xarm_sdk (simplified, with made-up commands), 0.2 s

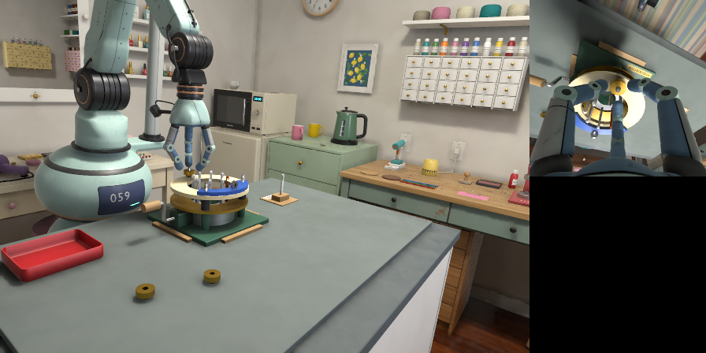R 378 0 136, 1 0 -100, 12 99 0, 34, tips 0 -25 146, 21 12 147, -22 12 147. Base. Camera 1036 -553 334, -59 76 -25, 78 63 7
arm.set_servo_cartesian([378.0, 0.0, 136.2, 179.8, 0.3, 173.0])
arm.set_gripper_position(202)
arm.move_thumb(0.0, -25.0, 146.5)
arm.move_index(21.3, 12.4, 146.7)
arm.move_middle(-21.7, 12.5, 146.5)
base.move(0.0, 0.0, 0.0)

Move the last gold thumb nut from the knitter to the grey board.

arm.set_servo_cartesian([377.8, 0.0, 122.5, 179.9, 0.2, 171.1])
arm.set_gripper_position(204)
arm.move_index(21.4, 12.4, 146.4)
arm.move_middle(-21.8, 12.6, 146.5)
base.move(-0.1, 0.0, 0.0)
